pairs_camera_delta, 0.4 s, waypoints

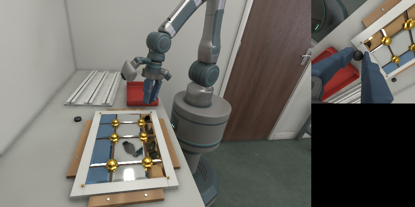R -39 -13 719, -20 91 36, -66 15 -74, 26. Base. Camera 405, 8 -88 -48

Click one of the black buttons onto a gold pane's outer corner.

position x=+0 y=+17 z=-3 rotation rx=-0.7 ry=+0.0 rz=-0.1 grip=-5 | base forward=+0 left=+0 turn_left=+0.0
